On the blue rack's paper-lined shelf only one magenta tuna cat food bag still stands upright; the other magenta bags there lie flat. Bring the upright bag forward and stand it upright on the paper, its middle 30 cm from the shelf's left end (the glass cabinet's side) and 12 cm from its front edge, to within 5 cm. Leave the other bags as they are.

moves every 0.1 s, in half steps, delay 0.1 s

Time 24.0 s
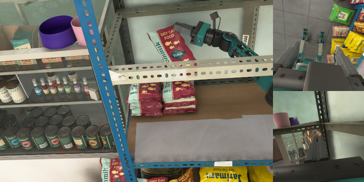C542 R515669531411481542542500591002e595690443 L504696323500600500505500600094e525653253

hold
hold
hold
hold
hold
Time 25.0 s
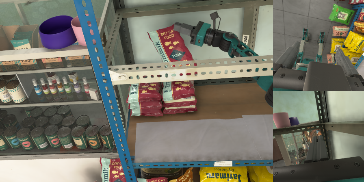C542 R515669531411481541542500591002e595690443 L504696323500600500505500600094e525653253

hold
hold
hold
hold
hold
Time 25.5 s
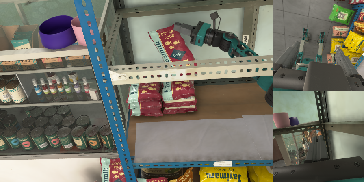C542 R515669531411481541542500591002e595690443 L504696323500600500505500600094e525653253

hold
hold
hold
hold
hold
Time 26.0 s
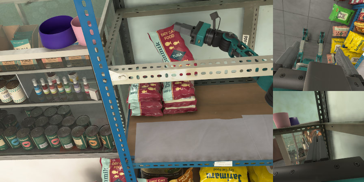C542 R515669531411481541542500591002e595690443 L504696323500600500505500600094e525653253

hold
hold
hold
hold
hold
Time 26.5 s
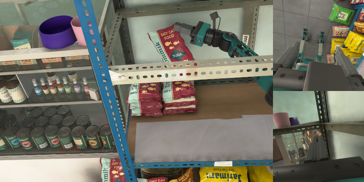C542 R515669531411481541542500591002e595690443 L504696323500600500505500600094e525653253

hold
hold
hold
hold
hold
